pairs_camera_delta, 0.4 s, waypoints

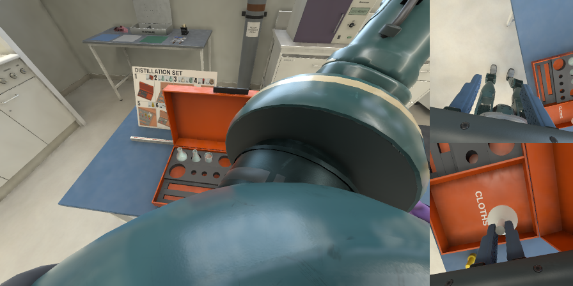R 207 46 524, -19 62 76, 12 -76 64, 13. L -330 68 124, -8 61 79, 58 -62 53, 60. Base. Head -55 50. Camera 572, 0 -64 -77

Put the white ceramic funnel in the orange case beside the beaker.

R: position x=-156 y=-30 z=+36 rotation rx=+0.3 ry=-0.5 rz=+0.5 grip=-4 | L: position x=+0 y=+0 z=+0 | base forward=+0 left=+0 turn_left=+0.0
